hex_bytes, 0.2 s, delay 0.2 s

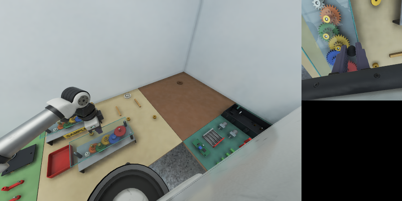R -262 467 259, 0 100 1, -52 -1 85, 17. Base. Camera 594, 0 71 71, 100 0 0

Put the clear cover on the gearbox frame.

7FE800835800800800FFF800800800
